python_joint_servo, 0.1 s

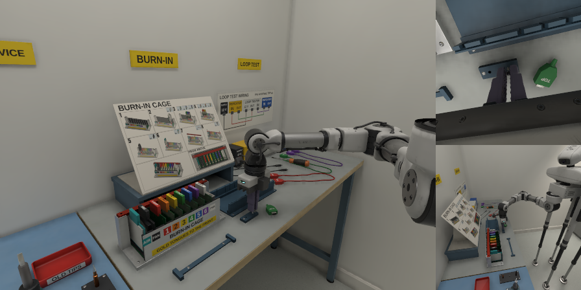R joints 70 88 -92 118 -92 89 49, 664 -84 894, 0 0 -100, -2 -100 0, 8. Torso joints 656. Base. Camera 272 482 1311, 67 -68 -29, -71 -70 1
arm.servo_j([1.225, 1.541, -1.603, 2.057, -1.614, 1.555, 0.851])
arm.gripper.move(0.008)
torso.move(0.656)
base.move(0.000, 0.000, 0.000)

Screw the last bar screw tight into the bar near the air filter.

arm.servo_j([1.225, 1.589, -1.532, 2.057, -1.538, 1.597, 0.852])
arm.gripper.move(0.000)
